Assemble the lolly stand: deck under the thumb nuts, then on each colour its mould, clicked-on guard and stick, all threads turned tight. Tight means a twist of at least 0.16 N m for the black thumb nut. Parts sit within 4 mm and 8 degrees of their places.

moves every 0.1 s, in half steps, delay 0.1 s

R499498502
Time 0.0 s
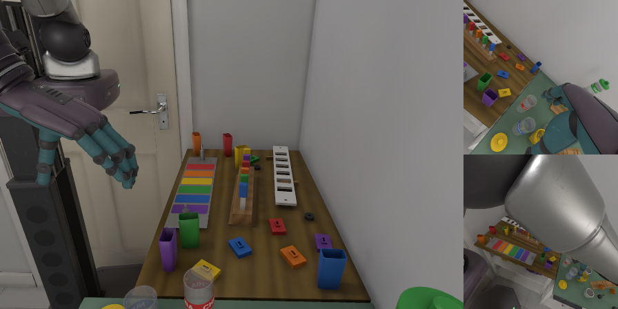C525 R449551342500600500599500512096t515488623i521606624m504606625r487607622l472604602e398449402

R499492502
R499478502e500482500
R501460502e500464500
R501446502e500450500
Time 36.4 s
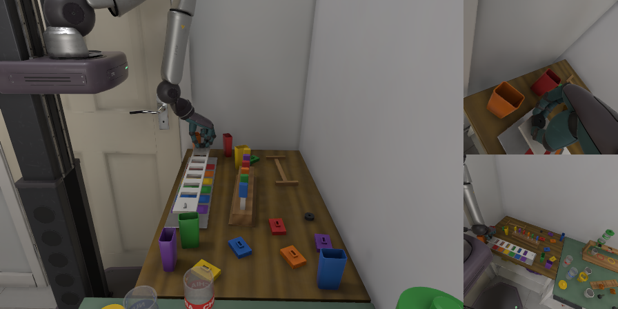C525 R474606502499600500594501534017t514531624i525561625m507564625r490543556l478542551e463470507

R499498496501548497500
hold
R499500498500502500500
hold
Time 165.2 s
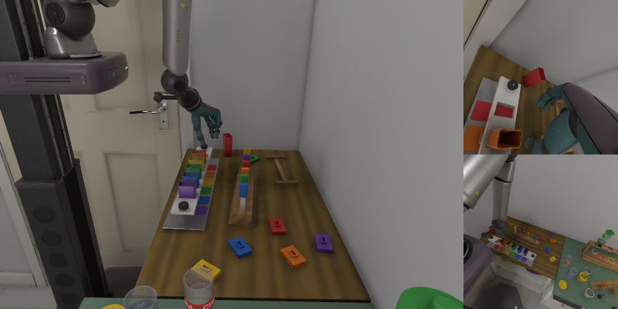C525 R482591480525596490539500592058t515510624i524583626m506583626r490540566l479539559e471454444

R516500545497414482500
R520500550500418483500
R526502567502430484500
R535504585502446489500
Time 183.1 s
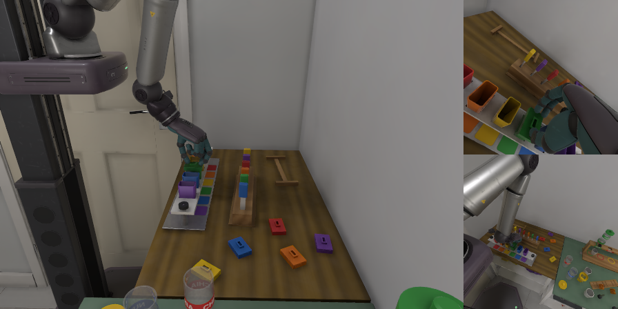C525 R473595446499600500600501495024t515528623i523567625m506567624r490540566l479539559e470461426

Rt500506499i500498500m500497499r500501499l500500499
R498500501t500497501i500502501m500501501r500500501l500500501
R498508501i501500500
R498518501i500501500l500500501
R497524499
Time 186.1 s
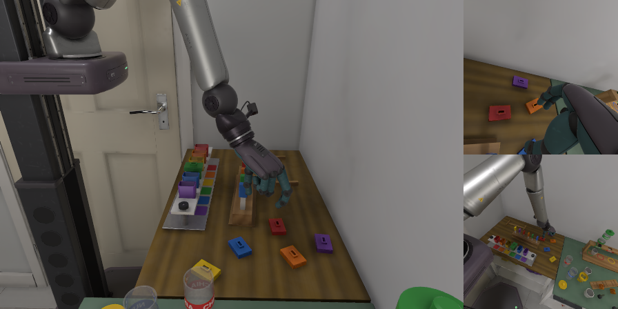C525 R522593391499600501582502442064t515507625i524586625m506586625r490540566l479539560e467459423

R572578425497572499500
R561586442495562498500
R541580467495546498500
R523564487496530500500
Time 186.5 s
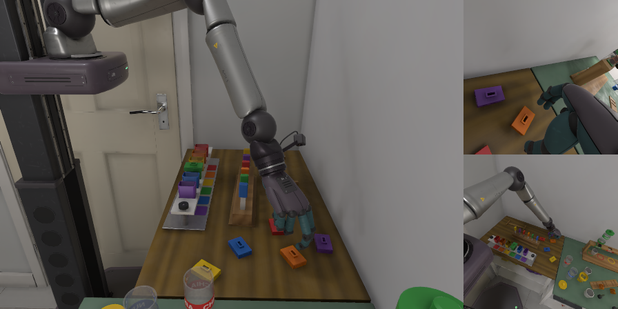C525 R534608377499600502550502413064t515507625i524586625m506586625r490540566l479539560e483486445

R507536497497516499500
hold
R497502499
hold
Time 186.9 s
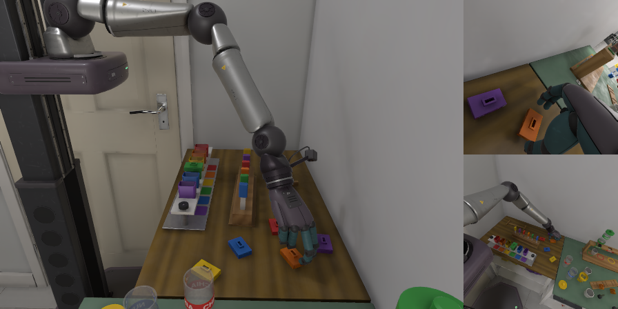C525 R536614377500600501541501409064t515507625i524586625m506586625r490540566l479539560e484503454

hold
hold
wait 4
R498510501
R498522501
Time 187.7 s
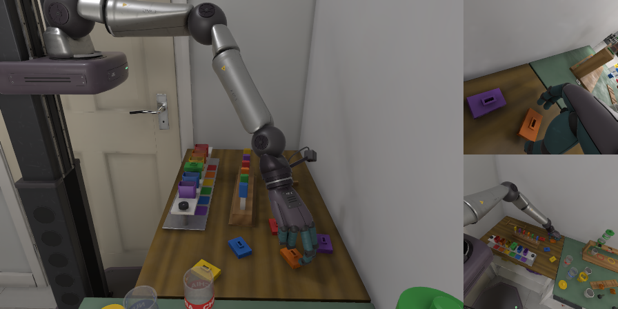C525 R536615377500600500541500409064t515507625i524586625m506586625r490540566l479539560e484503455

R498530501
R498528501
R498518501
R497510499t500506500i500493500m500494500
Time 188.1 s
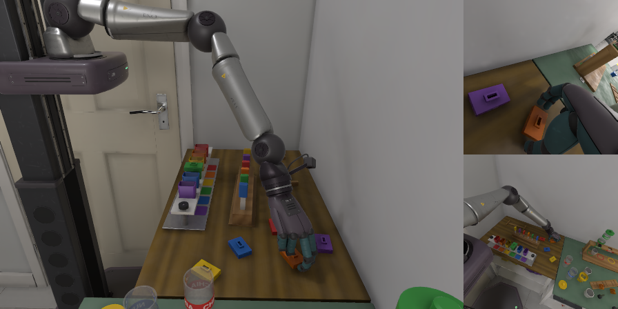C525 R536620377500600500541500409064t515507625i524586625m506586625r490540566l479539560e484509454

Rt500503500i500498500m500499500
Rt500510499i500495500m500496500r500501499l500500499
Rt501518498i500492500m500492499r500500497l501500497
R498496501t501524496i499488499m500488498
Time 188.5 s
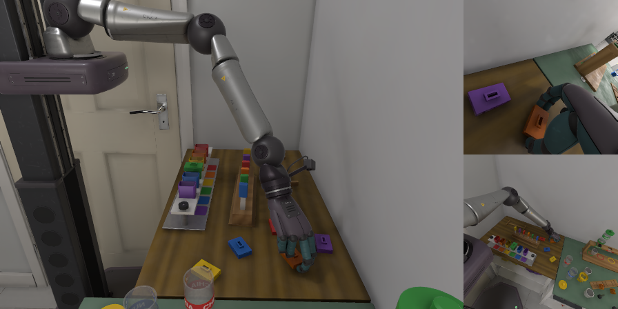C525 R536620377500600500541500409053t515514624i524582625m506583625r490540565l479539559e484509454

R496478501500496500500i499488499m500489498r500500497l501501497
R494450507500494500500t501521496i499486498m500487498r500500497l501500497
R484414519499486498500r500500497l500500498
R471390541500480500500r500500497l500500498
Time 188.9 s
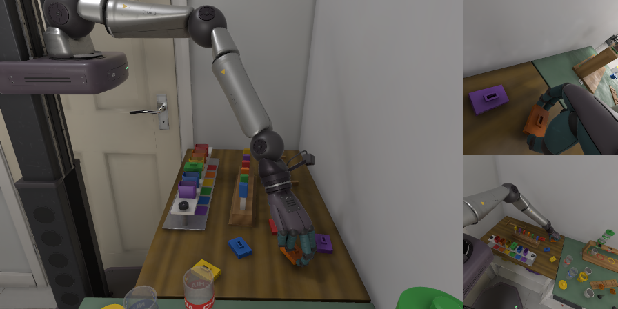C525 R535615377500600500543500410048t515517624i524579625m506580625r490540561l479539555e484505454

R455386567500472500500m500489498r500500497l500500498
R442394589501468502500
R432410606503464501500t502522495r500501498l500501498
R427422615503460501500
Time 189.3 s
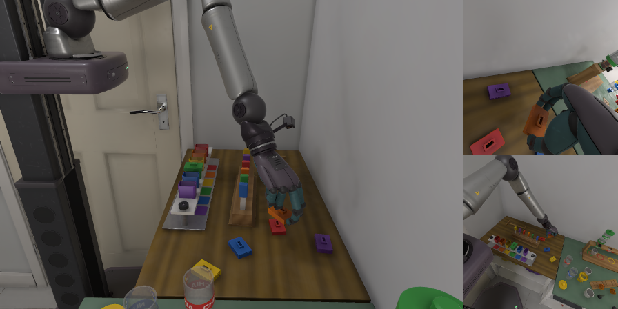C525 R528596389500600499558500418048t515517624i524579625m507580625r491540558l479539553e481476452

R423436620502458499500
R420446624500458500500r499501499l500501499
R418458626500458500500
R417464627501456502500
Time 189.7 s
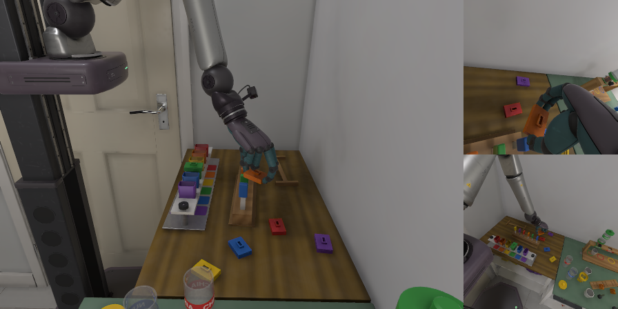C525 R512583414500600499579499438048t515517624i524579625m507580625r490541557l478541551e469449451

R417472627503456501500r500502499l500501500
R415476628503458501500
R415484630502458499500
R415490630500460500500
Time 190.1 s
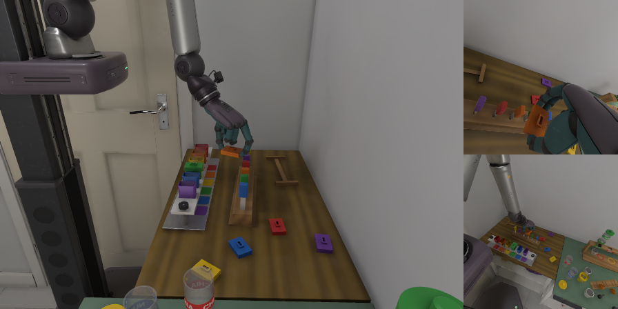C525 R499579434500600500591500458048t515517624i524579625m507580625r490543556l478542551e463442453

R415498630500462500500
R415504628501464502500
R416518625503468501500
R422530614503472501500
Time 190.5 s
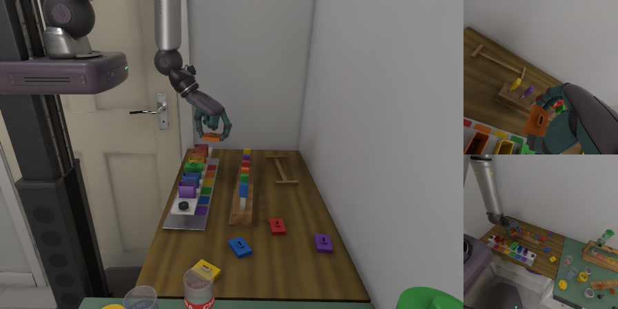C525 R484579458500600499598500481048t515517624i524579625m507580625r490543556l478542551e461440463

R441540585500478500500
R465544552500486500500
R481532523
hold
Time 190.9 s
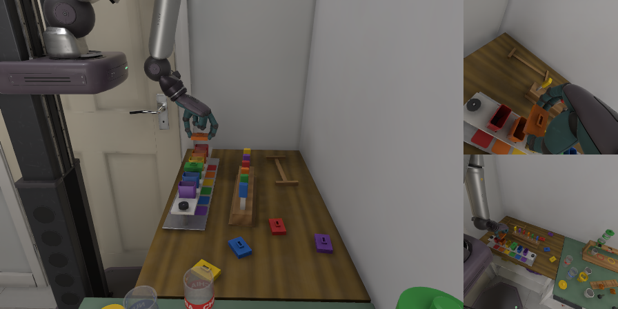C525 R475587473500600500600500493048t515517624i524579625m507580625r490543556l478542551e467450476

R497502499502498499500
hold
R499500498
hold
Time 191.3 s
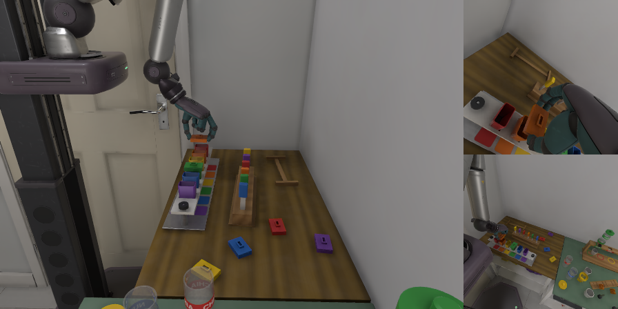C525 R475587473500600500600500494048t515517624i524579625m507580625r490543556l478542551e468451476

R499504498498500501500t503522495m499489497
R499524503488502507500
R500544506476502516500
R501550508474502517500
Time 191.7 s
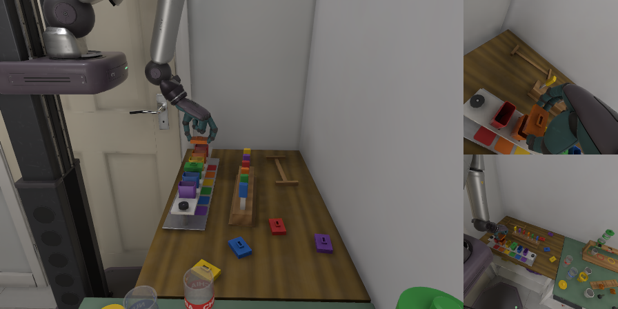C525 R475591473496600494600503493048t516517624i524579625m506579625r490543556l478542551e468453482

R500540506480500514500
R499524503
R497512497
R495504493
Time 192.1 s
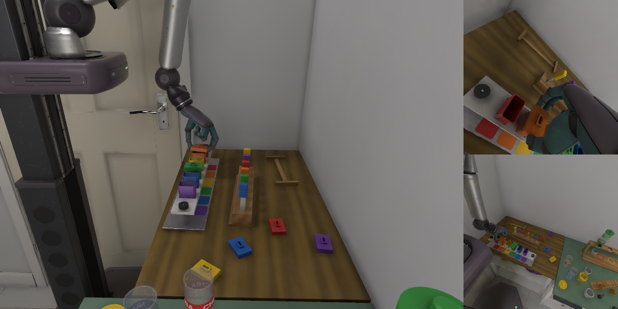C525 R475597474490598485599509493048t517517624i524579625m506579625r490543556l478542551e467457489

R492502490
R492504490505500496500t500522496
R493506492512500491500
R493508492518500486500
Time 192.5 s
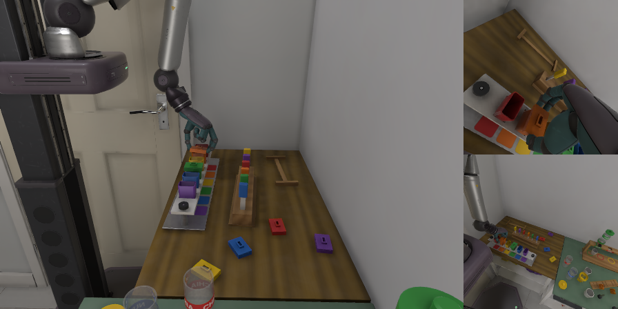C525 R474597473491599486599508493048t516516624i524579625m506579625r490543556l478542551e468458489

R493506494523500482500e538542453
R494504496518500486500e527534466
hold
hold
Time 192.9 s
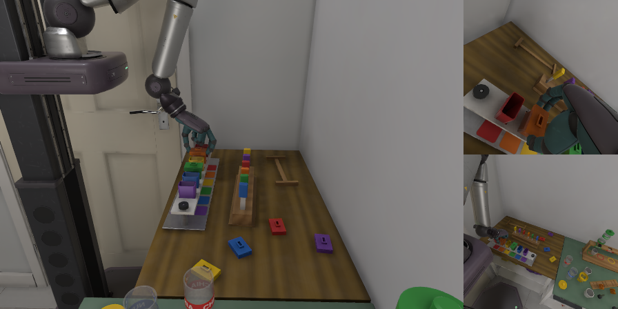C525 R474599473500600498600500494048t515516624i524579625m506579625r490543556l478542551e474464481

hold
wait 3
R499498496
hold
hold
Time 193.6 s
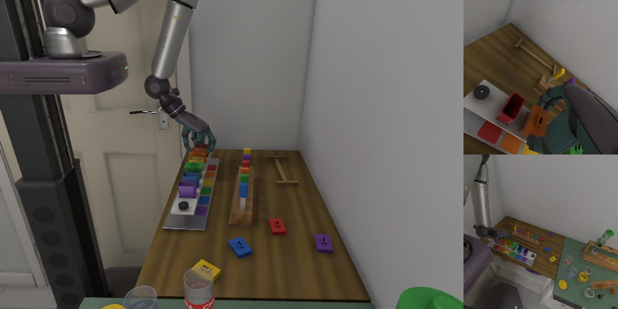C525 R474599473500600498600500494048t515516624i524579625m506579625r490543556l478542551e474465481

R499502498
R502506499t501517497i499491499m500492498
Rt500506500i500497500m500497500
Rt500499500i500501500m500501500
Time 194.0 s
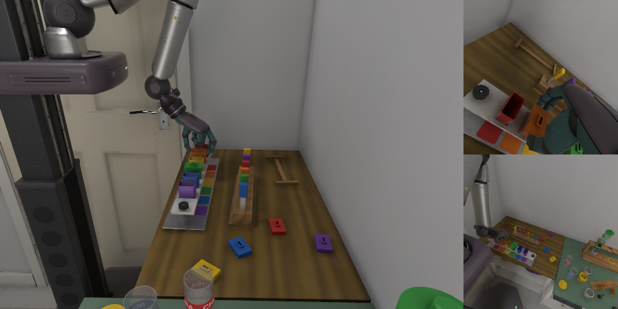C525 R474599473500600498600500494048t515516624i524579625m506579625r490543556l478542551e474465480

Rt500497500i500503500m500503500
Rt500496500i500505500m500505500
Rt500494500i500505500m500505500r500498504l501498502
Rt500496500i500502500m500502500r500499504l500499503
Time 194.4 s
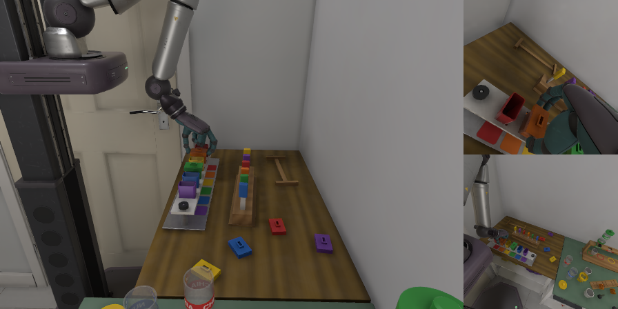C525 R474599473500600498600500494058t515511624i524584625m506584625r490542557l478541552e475466481

Rt500498500r500498507l501498505
R499496498l500499503
R499482498502500499500r500500503
R501468497t500507500i500494500m500494500r500500503l500499504
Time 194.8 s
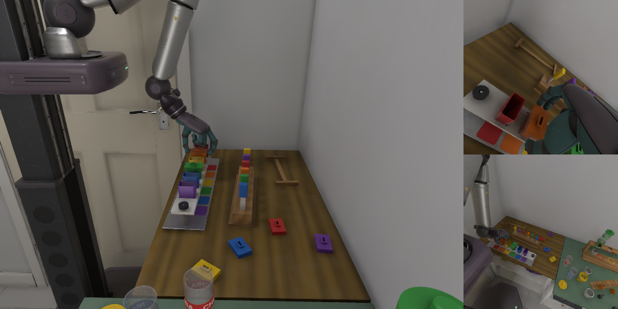C525 R474599473500600498600500494061t515509624i524584625m506585625r490540563l478540556e475466481

R500470496503500501500t500512500i500488500m500488500
R503482497503500501500t500512500i500488500m500488500
R501496497t500501500i500499500m500499500
R501504497t500508498i500496499m500497499r500500499l501501499
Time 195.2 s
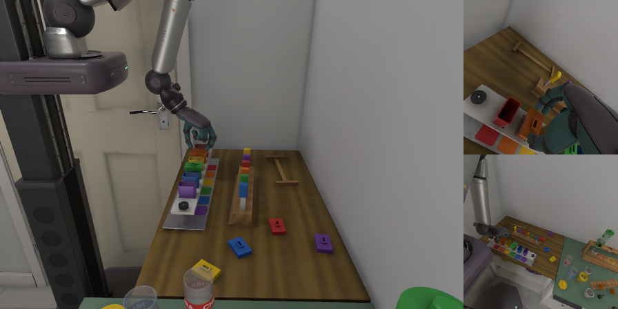C525 R475595473500600500600500494038t515520624i524573625m506573625r490541566l478539560e473460479

Rt500503500i500497500m500497500r500500501l501500500
hold
R497500499t500503500m500499500r500500501
Rt501512498i499495499m500495499r500500497l500500498
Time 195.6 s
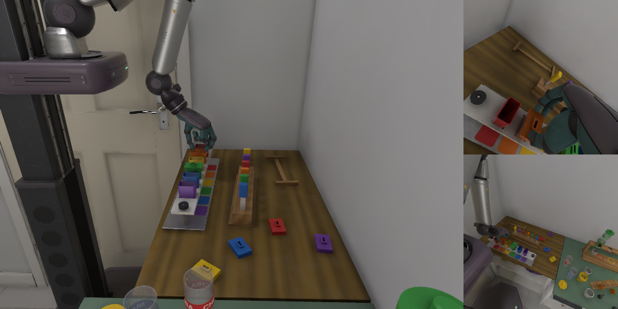C525 R475595472500600500600500494033t515523624i524570625m506571625r490540566l479539560e473461478

Rt500503500i500499500m500499500r500500499l500501500
Rt501508498i500495499m500495499r500500498l500501499
Rt499500500i500499500m500499500r500500501l500500501
Rt499495501i500501501m500500501r500500501
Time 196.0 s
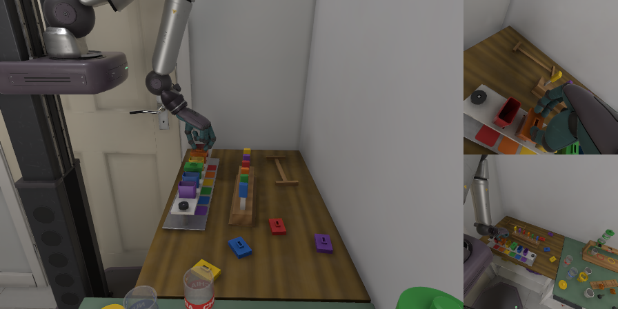C525 R475596473500600500600500494020t516532623i523566624m506567624r490540564l479539559e473461478

R499508498i500502501r500500502
R499516498
R497524497
R497528497
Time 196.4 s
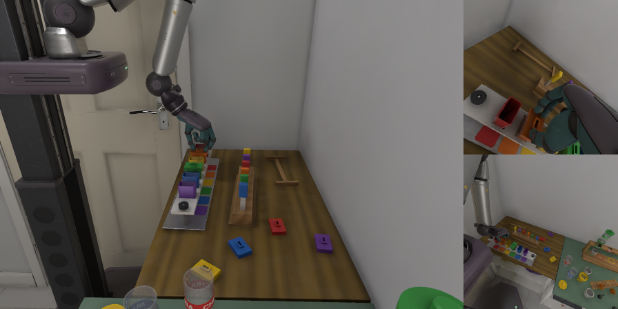C525 R475596473500600500600500494027t515525624i523567625m506567625r490540566l479539560e474462478

R497528497m501502500
R497528497t501500501i501502501m501502501
hold
Ri500501501
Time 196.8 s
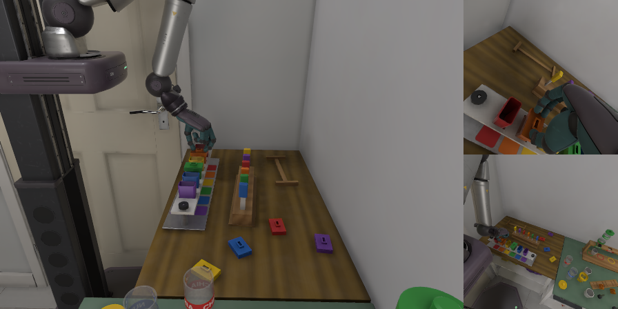C525 R475597473500600501600500494027t515525624i524567625m507567625r490540566l479539560e474462478

Rt501506499i500498500m500498500r500500499l500500499
R497526497t501508498i499497499m500497499r500500498l500500498
R497514497t500505499i500499500m500499500
R497498497t500498500i500504500m500505500r499500500l501500500
R502478493t500492501i500507501m500510501r500500501l500500502
R509458484t500491501i500508501m500509501
